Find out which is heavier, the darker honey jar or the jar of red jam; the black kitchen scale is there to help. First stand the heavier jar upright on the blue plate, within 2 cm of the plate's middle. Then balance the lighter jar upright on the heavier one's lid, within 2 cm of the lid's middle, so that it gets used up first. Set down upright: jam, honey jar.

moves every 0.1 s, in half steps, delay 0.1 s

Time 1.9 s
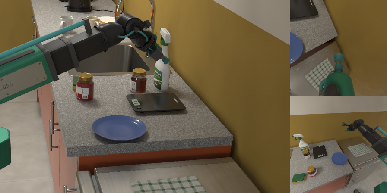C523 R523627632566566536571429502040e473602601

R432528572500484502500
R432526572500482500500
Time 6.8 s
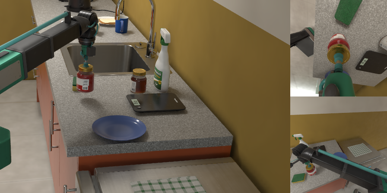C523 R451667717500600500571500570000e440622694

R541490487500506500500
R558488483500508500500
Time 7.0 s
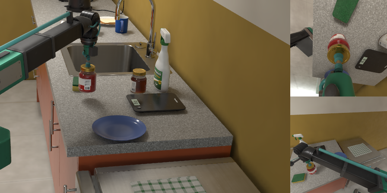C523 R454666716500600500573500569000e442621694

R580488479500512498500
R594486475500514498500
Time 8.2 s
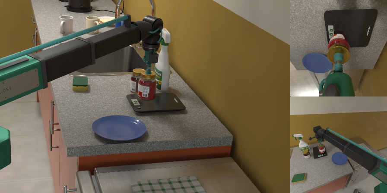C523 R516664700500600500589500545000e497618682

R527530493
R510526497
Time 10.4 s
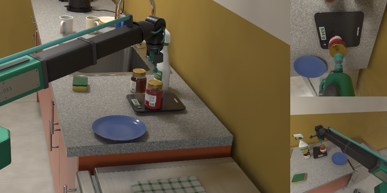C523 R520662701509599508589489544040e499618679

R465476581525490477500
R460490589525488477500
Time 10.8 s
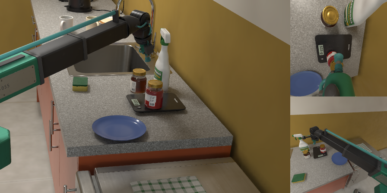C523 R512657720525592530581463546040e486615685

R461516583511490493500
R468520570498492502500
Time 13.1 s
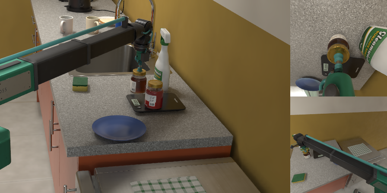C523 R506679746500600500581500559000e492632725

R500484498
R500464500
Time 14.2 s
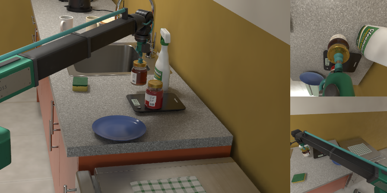C523 R506669745500600500581500559000e492622725

R512484464500504500500
R517482452500506500500
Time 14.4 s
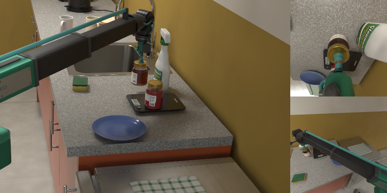C523 R507668743500600500582500558000e493622723

R525480435500508500500
R529480424500508500500
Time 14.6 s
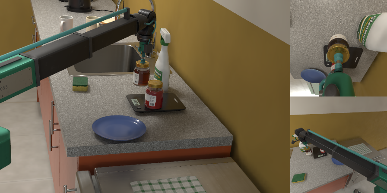C523 R509666737500600500583500556000e494621719

R527490424500508500500
R521504437500506500500
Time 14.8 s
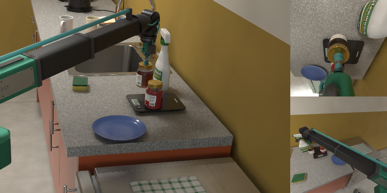C523 R513665729500600500585500553000e497619711

R515522458500504500500
R510534479
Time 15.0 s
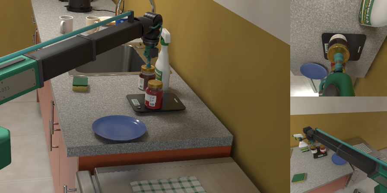C523 R515666722500600500586500551000e499620704

R505532491500502500500
R502524496
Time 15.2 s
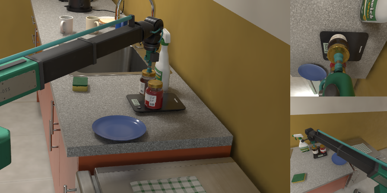C523 R516671721500600500586500551000e500623702

R500516498
R498510498
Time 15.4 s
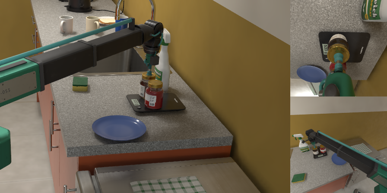C523 R516673721500600500586500550000e500626701

R498504500
hold
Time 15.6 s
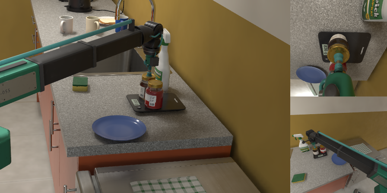C523 R516674720500600500586500550000e500627701

hold
R500506500500500500530
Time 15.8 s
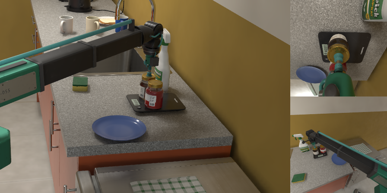C523 R516674720500600500586500550000e500627701

hold
hold
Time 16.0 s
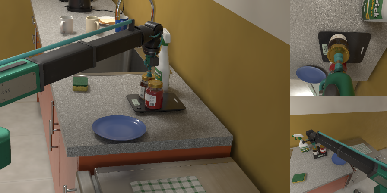C523 R516674720500600500586500550000e500628701

hold
hold
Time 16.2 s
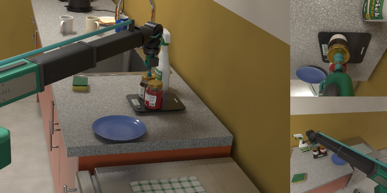C523 R516675720500600500586500550040e500628701

hold
R500496500
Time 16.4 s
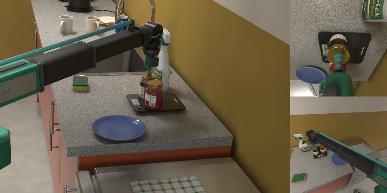C523 R516675720500600500586500550040e500628701

R500488500
R502472500504500496500
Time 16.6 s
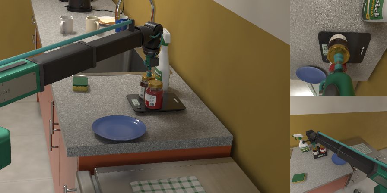C523 R516674720500600500586500550040e500628701

R506456497511500491500
R517446490516502486500
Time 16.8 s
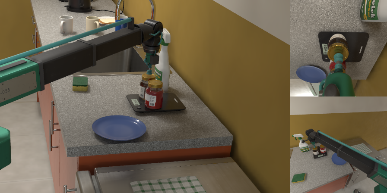C523 R516671721502600502586497550040e499626701

R536448484520504482500
R550456480518506484500
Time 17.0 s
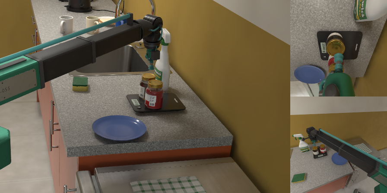C523 R517666720506600507586492550040e498621698

R552470478509506493500
R544484481502506498500
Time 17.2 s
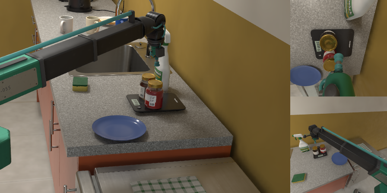C523 R523661718513598514587482547040e500617692

R531494488500504500500
R515498494500502500500
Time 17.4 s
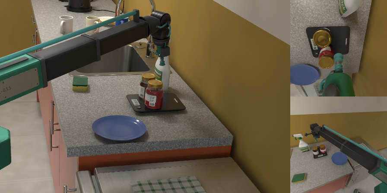C523 R529659715514598514588481544040e504615690

R507498495
hold
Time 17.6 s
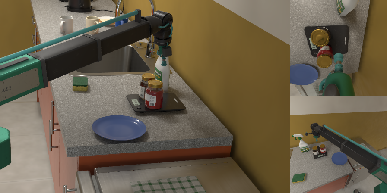C523 R530659715514598514588481544040e506615690

hold
hold
R495502491
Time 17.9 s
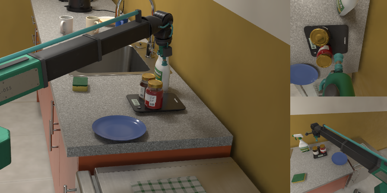C523 R530659714514598514588481544040e506615690

R488502479500502500460
R477508458
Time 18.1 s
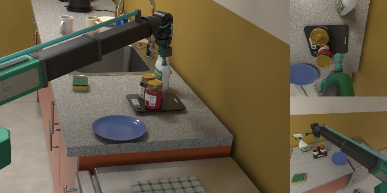C523 R530659714514598514588481544040e506615689

R471514443500502500500
R469530439495502505500
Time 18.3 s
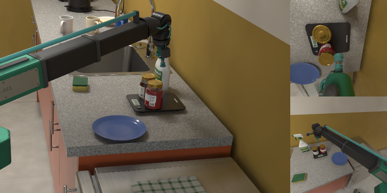C523 R528660710514598514588481543040e504616685

R471544445487502512500
R482548468482502518500
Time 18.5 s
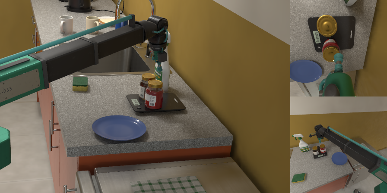C523 R524663703513598512589483542000e501618679

R492542487480502520500
R500530498485500514500
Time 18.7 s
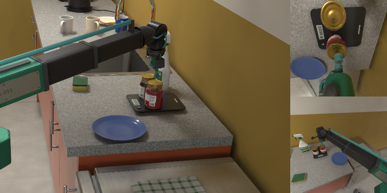C523 R522668699506600506590492543000e501623678

R500522500
hold
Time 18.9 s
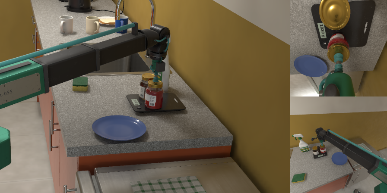C523 R522672699501600500590499543000e504626681

R500504500
hold
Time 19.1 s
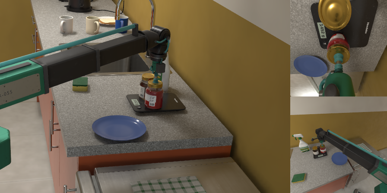C523 R522673698500600500590500543000e504626681

hold
R500494500
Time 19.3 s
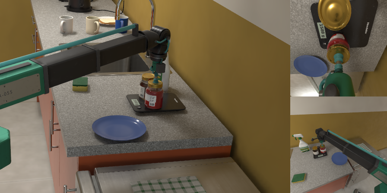C523 R522673699500600500590500543000e504626681

R500484500
R500464500
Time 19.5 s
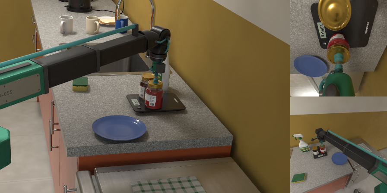C523 R522673699500600500590500543000e504626681

R498448498
R498454498
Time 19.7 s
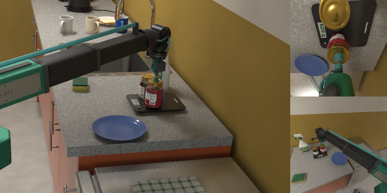C523 R522671699500600499590500543000e504624681

R500466500
R500480500
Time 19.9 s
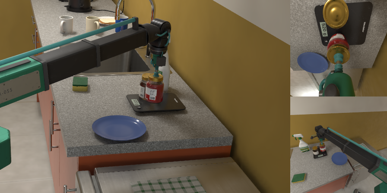C523 R522665698500600500590500543000e504619681

hold
hold
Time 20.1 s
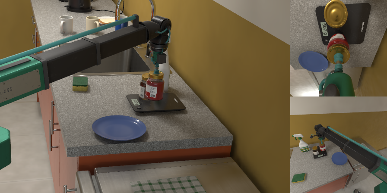C523 R522663699500600500590500543000e504617681

hold
R495496491
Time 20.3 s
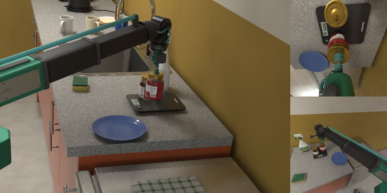C523 R522663699500600500590500543000e504617681

R488496479
R475494461500502500500
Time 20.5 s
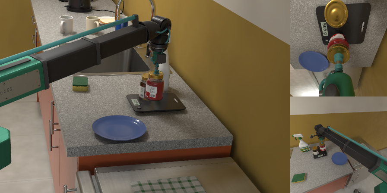C523 R521663698500600500590500543000e504617681

R465494444
R453496425500504500500
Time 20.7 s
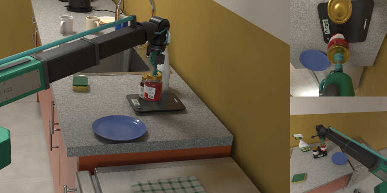C523 R520663696500600500590500543000e501617677

R446496414
R443496408500504500500
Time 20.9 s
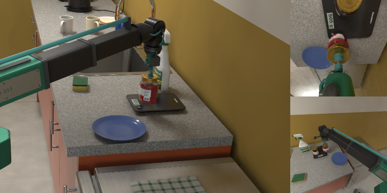C523 R516663689500600500591500542000e496618669

R441494408500504500500
R443494408500504502500
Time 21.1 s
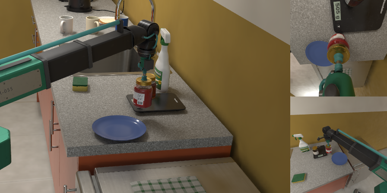C523 R508663676500600500592500540000e490618659

R443498410500506502500
R443506412500506500500
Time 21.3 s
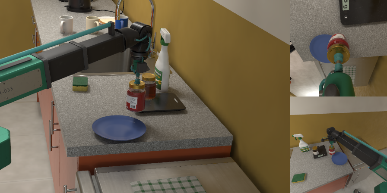C523 R502662666500600500592500539000e483618650

R448516419500504500500
R463532440500502500500
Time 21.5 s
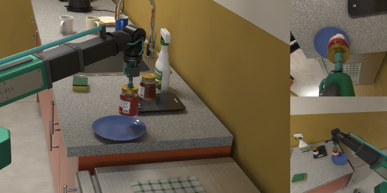C523 R495663656500600500593500536000e477619640

R477546460500502500500
R488542481
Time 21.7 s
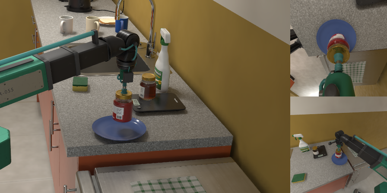C523 R491667649500600500593500536000e472622633

R495530495
R500520500
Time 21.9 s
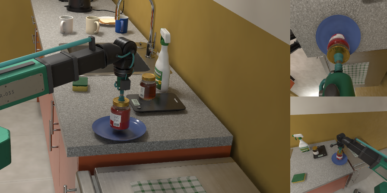C523 R490672647500600500594500535000e470627631

R500514500
R500506500
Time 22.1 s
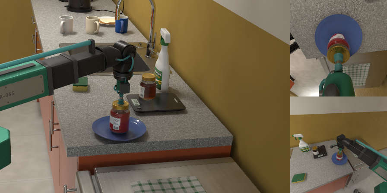C523 R489674647500600500594500535000e470629631

hold
hold
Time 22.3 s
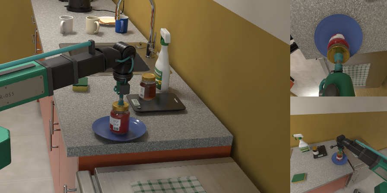C523 R490675647500600500594500535000e470629631

R500506498500500500530
hold
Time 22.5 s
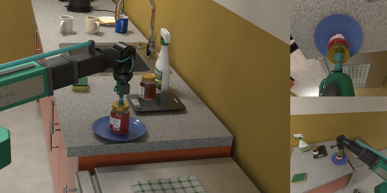C523 R490675647500600500594500535000e470629631

hold
hold
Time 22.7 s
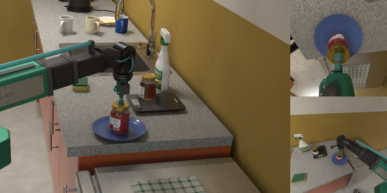C523 R490675647500600500594500535000e470629631

hold
R500500500
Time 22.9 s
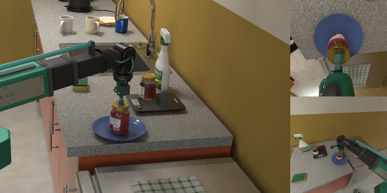C523 R490676647500600500594500535040e470630631

R500496500
R500486500
R500468502504500496500
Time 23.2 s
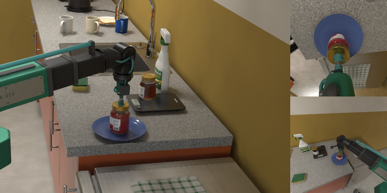C523 R490676647500600500594500535040e470630631

R500448504509500489500
R504432516514500484500
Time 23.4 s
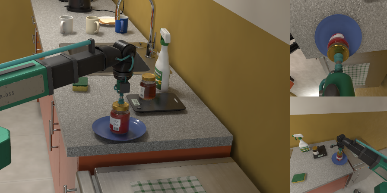C523 R490673647501600501594498535040e470627631

R510422533518498478500
R519428556521494475500
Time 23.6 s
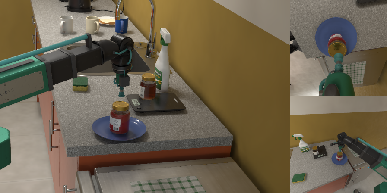C523 R490668648505600504593494535040e468621629

R527446577523492475500
R533464593523492473500
